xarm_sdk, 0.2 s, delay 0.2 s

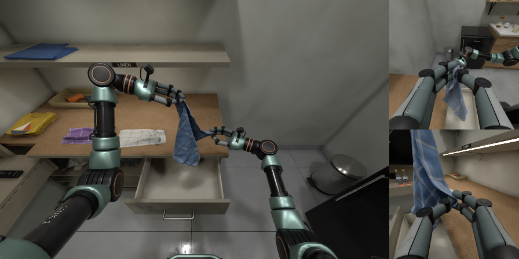R 602 -82 994, 45 89 -4, 89 -44 8, 0, tips 0 -5 146, 12 4 147, -12 1 147. L 572 53 1200, 7 -93 -37, -100 -6 -4, 0, tips 0 4 146, 12 -2 147, -12 -2 147. Base. Head 0 45. Camera 136 0 1490, 70 0 -71, 0 -100 0
right.set_servo_cartesian([601.8, -82.3, 994.4, 114.6, -84.8, 128.8])
right.set_gripper_position(0)
right.move_thumb(0.0, -4.5, 145.8)
right.move_index(11.5, 4.5, 146.8)
right.move_middle(-11.5, 0.9, 146.8)
left.set_servo_cartesian([572.2, 53.1, 1200.3, -173.1, -68.3, -93.1])
left.set_gripper_position(0)
left.move_thumb(0.0, 4.0, 146.2)
left.move_index(11.5, -1.8, 147.0)
left.move_middle(-11.5, -1.8, 147.1)
base.move(0.0, 0.0, 0.0)
head.move(0.1, 45.1)

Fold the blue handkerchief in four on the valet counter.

right.set_servo_cartesian([595.6, -95.9, 1003.6, 143.1, -77.5, 101.1])
right.move_thumb(0.0, 21.2, 129.6)
right.move_index(11.5, -15.5, 136.2)
right.move_middle(-11.5, -19.1, 135.3)
left.set_servo_cartesian([570.0, 71.8, 1180.5, -173.3, -67.2, -91.8])
left.move_thumb(0.0, -23.6, 128.8)
left.move_index(11.5, 17.1, 135.6)
left.move_middle(-11.5, 18.6, 135.2)
base.move(-0.1, 0.0, 0.0)
head.move(0.1, 45.2)
